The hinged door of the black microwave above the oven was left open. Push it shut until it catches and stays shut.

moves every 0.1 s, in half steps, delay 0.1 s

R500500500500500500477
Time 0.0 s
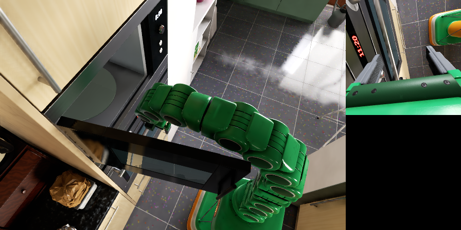C560 R490697349504598518590504457094e543611306

R503482497501496504500
R510460492502492509460
R515434487503488513469
R521416482502484517460
R523404481502482519500
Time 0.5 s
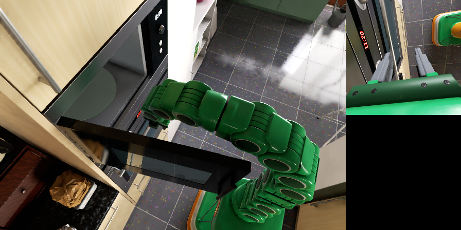C560 R494684346493598520593514466034e557605303

R523398481504482517500
R516424485503488513500
R508466494e530490505
Re510500517
hold
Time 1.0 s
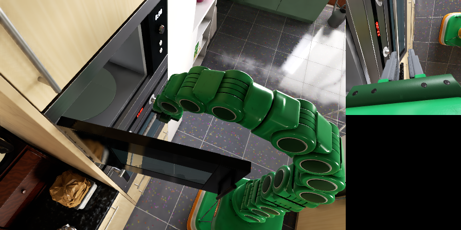C560 R497668343481596520594524474023e571600302

R503492497500498500477e513500515
R511450488501492506500
R519412480503486515500
R521396474502486517500
R520394470503484515500
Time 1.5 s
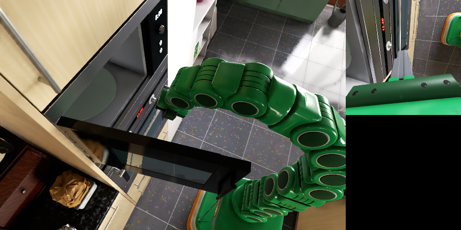C560 R501652339472594520593532483000e582596303

R518394467503484515500
R517398463503486515500
R517398457502486517500
R516402450503486515500
R514406444503486515500
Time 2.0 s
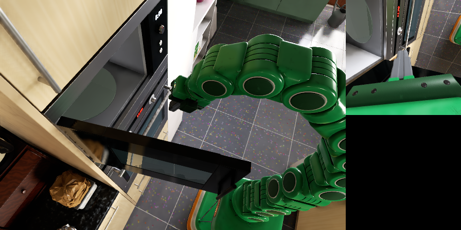C560 R506627330457589517590544495000e593592299

R512408435503486515500
R514416427503486515500
R512420418503486515500
R511432412503486513500
R513440404501486513500
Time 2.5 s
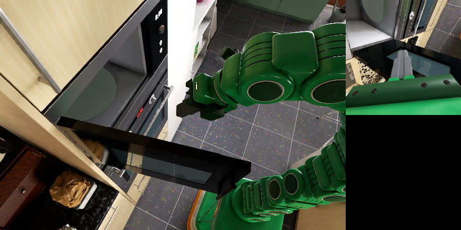C560 R510602308442581513582557509000e602587289

R515454397501488513500
R515470395502490511500
R518488401500490508500
R520502408500492508500
R522516419501494506500e546512472
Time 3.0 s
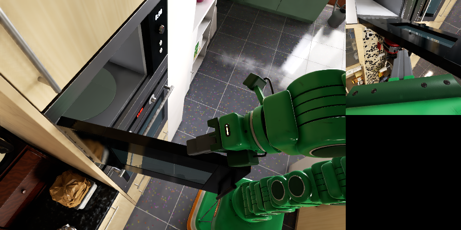C560 R515596281434575509575564517000e611588277

R525528430499494504500
R529538441499494504500e552518488
R531546458e555522493
R530552470500496502500e551522502
R530546485e546522505
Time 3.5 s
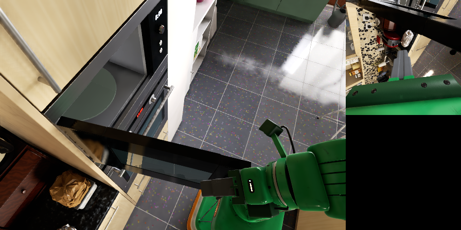C560 R523607268431572506571567519000e625593274

R524540494e536518505
R521534499e527514507
R516524502e518510513
R508510500e508504510
hold
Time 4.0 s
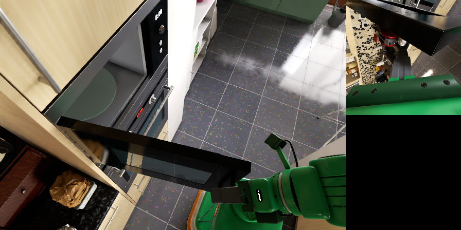C560 R528615267431572506571567520000e632597276

hold
R501498513
R506498524
R512500536
R513500547500502500500
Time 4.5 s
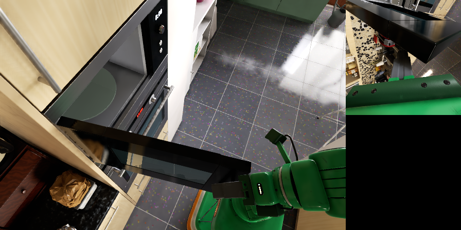C560 R529615271431572506571567520000e633597278

R516500562502504500500
R517500574502506500500
R515500588502510500500
R513500598502512500500
R509500605502512500500
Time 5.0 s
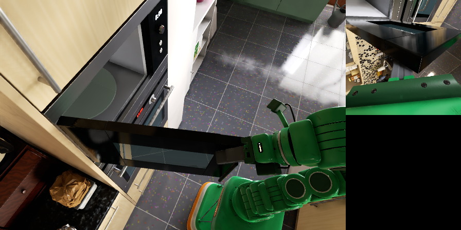C560 R532615290431572510572567516000e637598288

R502500612504512501500
R493500612504514501500
R487500610504514501500
R481500611504514501500
R476500607504514501500
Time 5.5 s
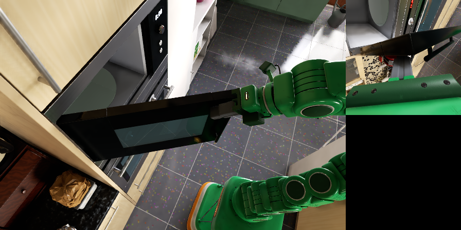C560 R530615323432571519573568509000e634600304

R468500605504516501500
R460500605504516501500
R452500602503514503500
R448500596503514503500
R440502592504514501500
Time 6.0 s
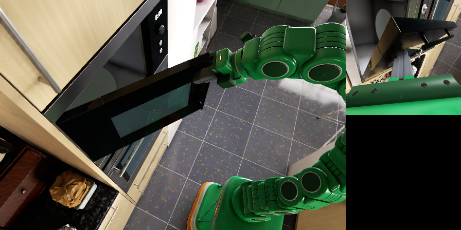C560 R519615351434570528573568501000e620599314

R437500590504514501500
R434500583504514501500
R431502574506512501500
R430500565505512503500
R432500558503512503500
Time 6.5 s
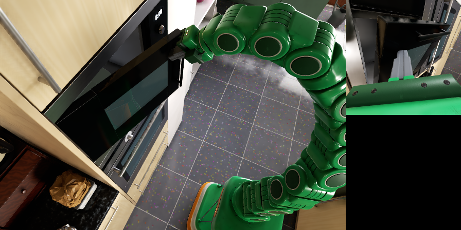C560 R501615372438570536573568494000e597597321

R439500549504510501500
R443500540504508501500
R449500531503508503500
R455500526
R464498520501504502500
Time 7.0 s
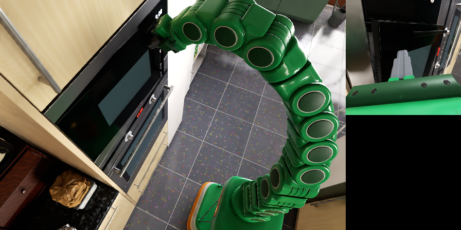C560 R486616383440569542572568490000e578598324

R468500515502506500500
R475502510
R484498508
R493496504
hold
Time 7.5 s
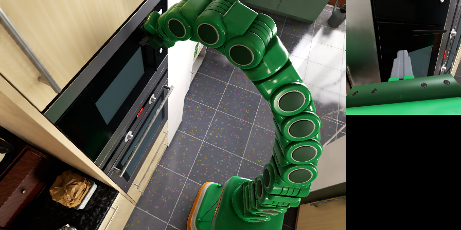C560 R481616385442569543572568489000e571599324

hold
R515498491
R534498479500500500533
R558498467496500493500
R573502456489500487540
R577502453487500485540
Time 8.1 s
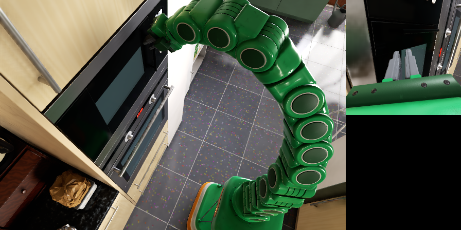C560 R490616380444571542574566487027e581596321

R577500455486500482540
R565500462488500483540
R548502471491500487531
R527502484494500492500
hold
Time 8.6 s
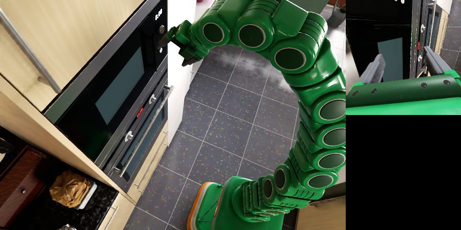C560 R507616370453581535581555481094e589594317

hold
R498500500
hold
hold
hold
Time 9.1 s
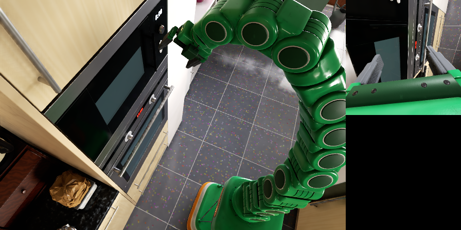C560 R507617370454582535582554481094e588594317

hold
hold
hold
hold
hold
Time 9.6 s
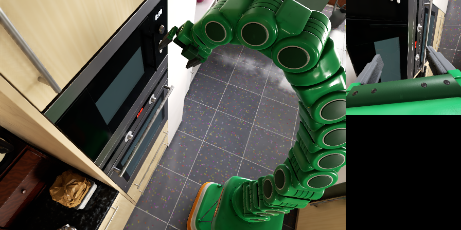C560 R507617370454582535582554481094e588594317

hold
hold
hold
hold
hold
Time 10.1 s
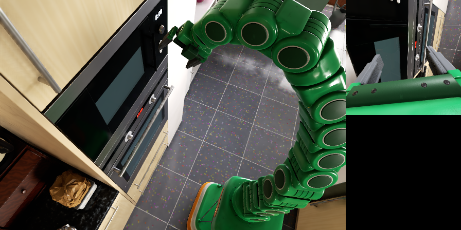C560 R507617370454582535582554481094e588594317

done
